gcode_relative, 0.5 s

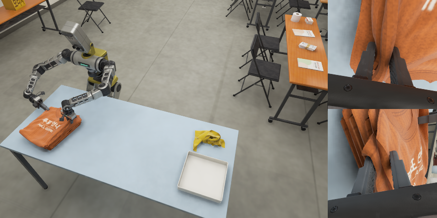R 510 -138 74, 8 88 -47, 4 47 88, 24. L 538 120 79, -1 -20 -98, -9 -97 21, 22. Base. Camera 1307 1250 1430, -64 -27 -72, -40 92 1

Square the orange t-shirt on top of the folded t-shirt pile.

T1 G91 G1 X0.2 Y-0.2 Z-2.2 A0.0 B0.0 C0.0 S14.7
T2 G91 G1 X-0.2 Y-3.5 Z0.8 A-0.2 B0.1 C0.0 S16.8
